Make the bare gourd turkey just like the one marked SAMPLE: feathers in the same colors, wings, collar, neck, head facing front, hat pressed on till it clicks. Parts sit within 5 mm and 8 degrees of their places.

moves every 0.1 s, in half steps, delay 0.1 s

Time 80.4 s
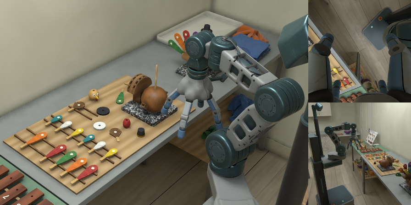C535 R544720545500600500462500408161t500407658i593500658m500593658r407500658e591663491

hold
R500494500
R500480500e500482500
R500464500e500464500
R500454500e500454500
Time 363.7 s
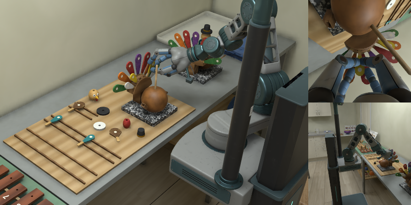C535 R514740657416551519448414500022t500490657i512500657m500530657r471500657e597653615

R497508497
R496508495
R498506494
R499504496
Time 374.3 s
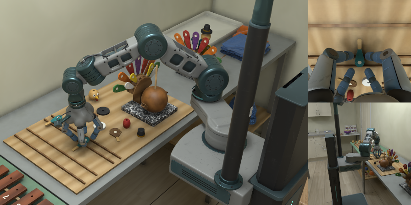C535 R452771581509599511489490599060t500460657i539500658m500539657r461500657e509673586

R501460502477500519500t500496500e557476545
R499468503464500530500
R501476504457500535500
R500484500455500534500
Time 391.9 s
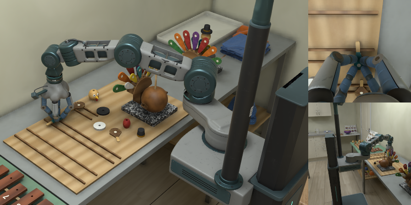C535 R420775615500600500489500599012t500479657i514500658m500510652r479500657e490694605

Rm500498499
hold
Rm500501501
Rt500506496i490500493m500507503r510500494
Rt500495499i506500497m500518506r498500498
Rt500488500i518500499m500525507r489500500
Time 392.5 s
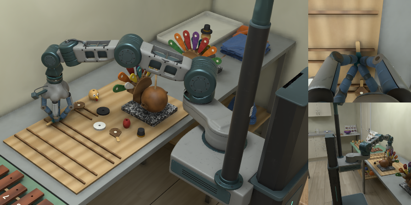C535 R420775615500600500489500599014t500479656i515500657m500512652r479500656e490694605

R500502500500502500500t500486501i520500500m500521505r486500501
R500494500t500490501m500514503
R500484500500498500500t500496501i507500501r494500501
R500472500
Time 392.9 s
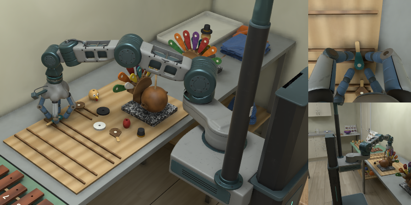C535 R420774615500600500489500599048t500466657i534500657m500533657r466500657e490693605

R500462500t500501500
R500452500t500501500
R500452500r501500500
R500480500
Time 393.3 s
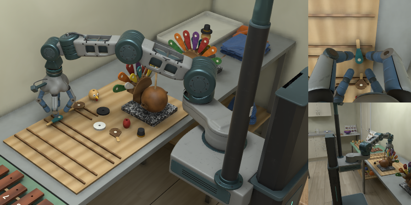C535 R420765615500600500488500599048t500466658i534500658m500534657r466500657e491689604

R500512500e496510501
R500520500e499518503
Re501510502
hold
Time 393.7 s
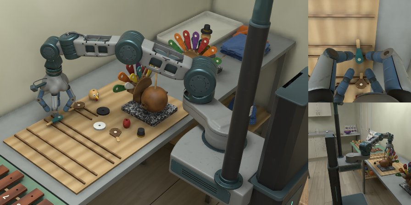C535 R420767615500600500489500599048t500467658i534500658m500534657r467500657e491691605

hold
hold
R503516501500496500500t500506500i495500500m500496500r505500500
R503532503502492499500
R503536503502490499500t500506500i495500500m500496500r505500500
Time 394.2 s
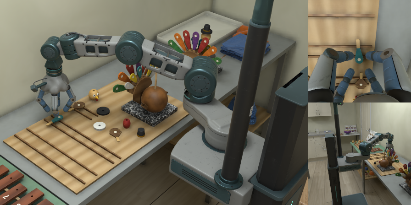C535 R421769615500600500487500599044t500469658i532500658m500532657r469500657e491692605

R503530501500492500500t500506500i495500500m500496500r505500500
R503522501t500506500i495500500m500496500r505500500
R501516502t500506500i495500500m500496500r505500500
R500508500t500506500i495500500m500496500r505500500
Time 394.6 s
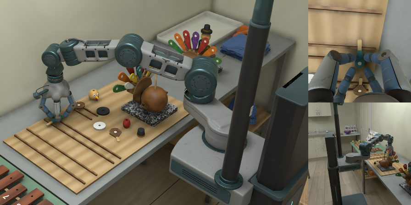C535 R421775615500600500482500598032t500477658i526500658m500528657r474500657e491694605

Rt500506500i495500500m500496500r505500500
Rt500501500i499500500m500496500r505500500
Rm500495500r505500500
Rt500504498i495500498m500498499r502500499
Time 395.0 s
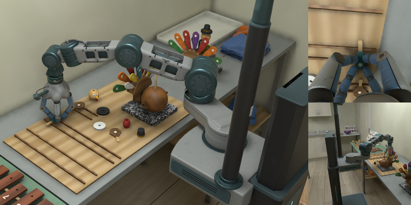C535 R421775615500600500482500598024t500481658i523500658m500524657r479500658e491694605

Rt500508497i489500496m500494497r506500497
Ri490500496m500494497r506500496
Ri492500497m500494497r507500497
Rt500506497i491500496m500494497r506500497
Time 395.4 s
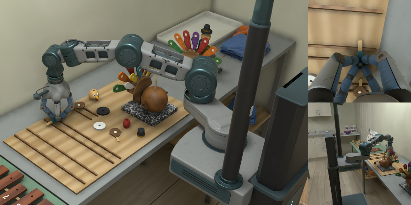C535 R421775615500600500482500598018t500484657i520500657m500520656r483500656e491694605

Rt500507497i489500495m500493497r507500497
Rt500508496i488500494m500492496r508500495
Ri487500494m500491496r509500495
Rt500509495i486500493m500489495r511500494
R499498498t500510495i485500492m500488494r512500494
R499494496501500497500t500511495i483500492m500487494r513500494
R495488487507504495500t500512494i482500491m500486493r514500493
R492486471512508491500
R489490459514510491500
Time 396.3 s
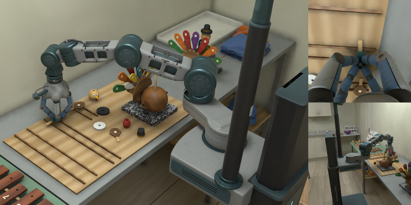C535 R421774614502600503484497599017t500484657i520500657m500520656r483500656e488694600

R487500460516512490500
R493506470514510491500
R497510480
R499508492503502497500t500510495i485500493m500489495r511500494
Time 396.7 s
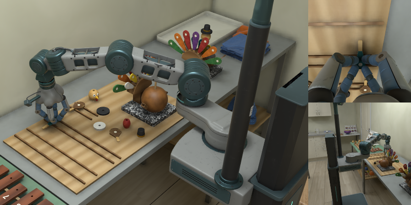C535 R419774607509599511491490599017t500484657i520500657m500520656r483500656e482695590

Rt500509496i487500494m500491496r510500495
R499500498502500499500t500508496i488500494r509500495
hold
hold
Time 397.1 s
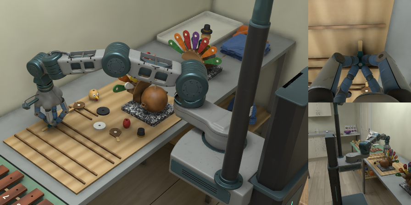C535 R419775606510599512491489599017t500484657i520500657m500520656r483500656e481695589

Rm500492496r508500496
Rt500499498i496500497m500499498r500500498
R500494500t500484501i512500500m500513501r485500501
R500486500498500501500t500476501i522500501m500523502r474500502
R500472500495500504500t500475501i523500501m500523502r475500502
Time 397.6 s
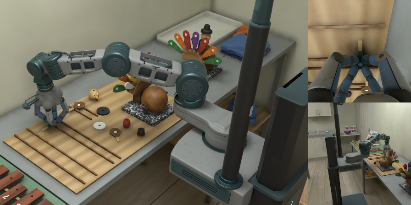C535 R419774606510599512491489599030t500476657i524500656m500524656r478500656e481694589

R499460503490500508500t500485500i516500501m500515501r483500501
R499464504482498515500
R499474504476498522500
R505478507470498524500e556496588
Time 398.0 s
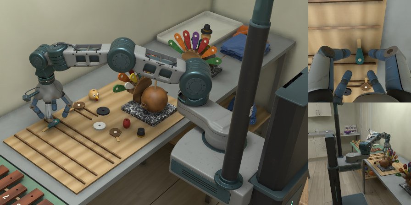C535 R418767606502600504491496600068t500456657i543500658m500543657r457500657e490694599

R503480503463498528500
R502486499457498533500
R504496501451498535500
R505506502453498534500
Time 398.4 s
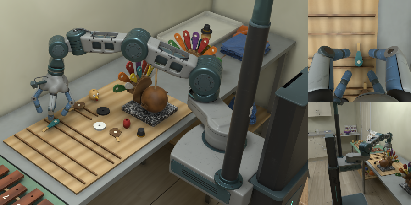C535 R418764606482596479488519597069t500456657i544500658m500544657r456500657e500689615

R503522501467498525500
R502530499481500513500
R499522498491500505500
R501510502
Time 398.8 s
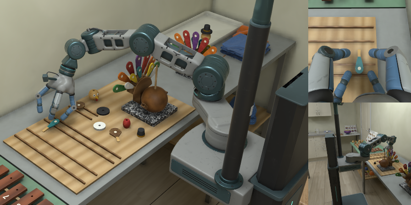C535 R418768605469587461483535592069t500456657i544500658m500544657r456500657e503692621

hold
hold
hold
R502516499498498501500t500505500i494500500m500495500r505500500e501516504
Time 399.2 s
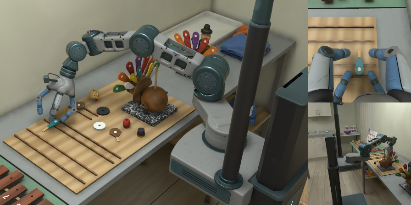C535 R418768605468586460483536592069t500456657i544500658m500544657r456500657e503692622

R502532499e499526504
R501534502498498501500t500505500
R500522500t500505500i494500500m500495500r505500500
R500510500t500505500i495500500m500495500r505500500
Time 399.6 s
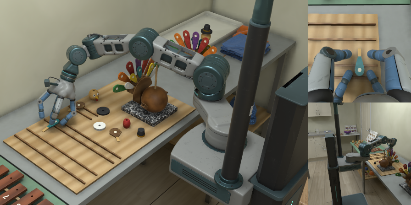C535 R418774606468585459482537591059t500461657i538500658m500539657r460500657e503696623

Rt500505500i495500500
Rt500505500i494500500m500495500r505500500
Rt500505500i495500500m500495500r505500500
Rt500505500i495500500
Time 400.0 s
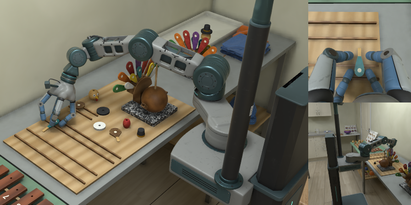C535 R418774606468585459481537591048t500467657i532500658m500534657r466500657e503697623

R500500500t500505500i495500500m500495500r505500500
Rt500505500i495500500m500495500r505500500
Rt500505500i495500500m500500501r500500501
Rt500505500i495500500m500501500r499500500
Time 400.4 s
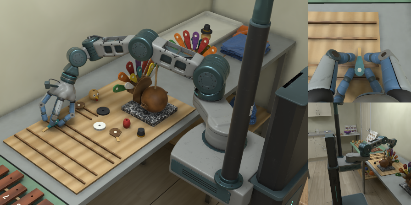C535 R418774606468585459481537591037t500474657i526500658m500530658r470500658e503697623

Rt500505500i495500500
Rt500505500i495500500
Rt500505500i495500500
Rt500505500i494500500
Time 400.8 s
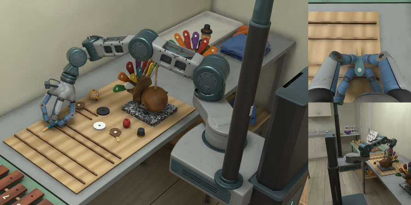C535 R418774606468585459481537591033t500480657i521500658m500531658r468500658e503697623

Rt500505500i494500500
Rt500505500i494500500
Rt500505500i494500500
Rt500505500i494500500
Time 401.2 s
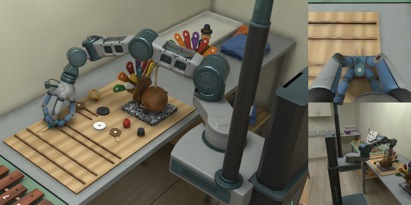C535 R418774606468585459481537591027t500486658i514500658m500531658r468500658e503697623

Rt500505500i494500500
Rt500505500i494500500
Ri496500499m500499500r501500500
Rt500504497i493500496m500494498r506500498
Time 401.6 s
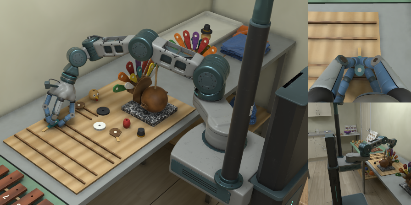C535 R418774606468585459481537591023t500489659i511500659m500531658r468500658e503697623

hold
Rt500505497i492500496m500493498r507500498
hold
hold
Rt500504498
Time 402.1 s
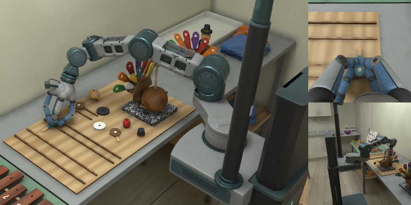C535 R418774606468585459481537591021t500489658i510500658m500529657r471500657e503697623

Ri493500497
hold
Ri494500497
Rt500503498i494500496
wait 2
Rt500496499i504500500
Rt500495499
Ri504500500
Rt500495499i504500500
Rt500496499
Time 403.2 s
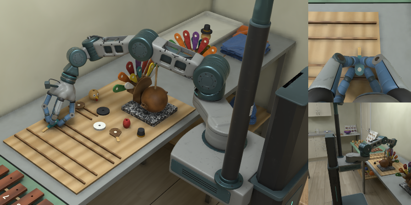C535 R418774606468585459481537591026t500484656i514500658m500529657r471500657e503697623

Rt500496499i503500500
Rt500496499i503500500
Rt500496500
hold
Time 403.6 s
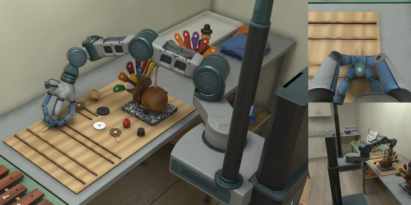C535 R418774606468585459481537591031t500479655i518500658m500529657r471500657e503697623

hold
hold
R502476499503500501500
R508448499506496504500
R532426495516488513500e556430484
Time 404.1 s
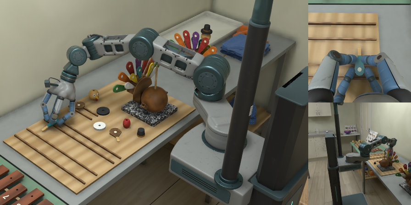C535 R418769605467586460480535592032t500478655i518500658m500529657r471500657e505693622

R559420493527478522500e594412472
R580418492532476524500e615414464
R588426496533476520500
R591434499531478516500
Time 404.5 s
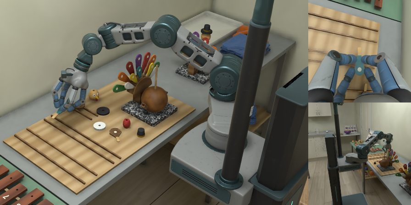C535 R433753605458587473462510592032t500478656i518500658m500529657r471500657e527676615

R593438504531478516500
R595438510531478514500
R595442516532478512500
R593444521532478512500
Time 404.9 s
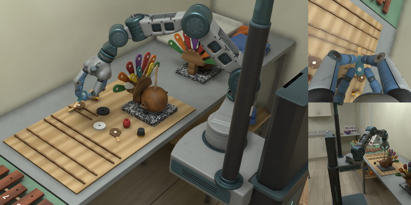C535 R453740608451586486448484584032t500478656i518500658m500529657r471500657e552662607

R594446525533480509500
R593448532533480509500
R592450537535478509500
R590452544536478506500
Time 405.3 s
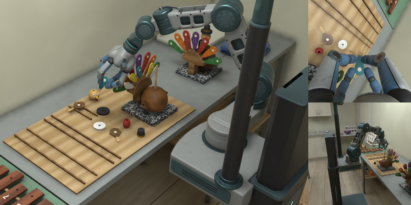C535 R473729615445583499438460568032t500478656i518500658m500529657r471500657e575651600

R588454549536480506500
R584458556538480505500
R584462561539480503500
R582468568541478502500
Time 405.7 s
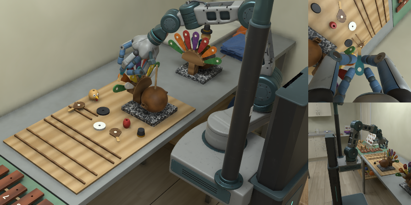C535 R491719627440579513432441544032t500478656i518500658m500529657r471500657e594646593

R576476574545478501500
R571490578549478499500
R563508579550480497500
R546538568550480497500
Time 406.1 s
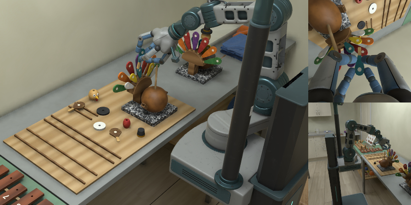C535 R506717644436571529428431510032t500478656i518500658m500529657r471500657e604645588

R527566552547482495500
R511570526533488497500
R501556504518496498500e474510510
R501534496t500494501i503500500e482508502
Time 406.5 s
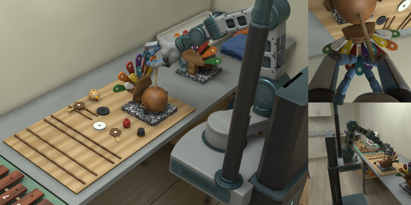C535 R509729651434564540427433486032t500478656i519500658m500529657r471500657e600646590

R501512497502500499500e494504500
Rt500494501i503500500
Rt500494500i503500499
Rt500494500
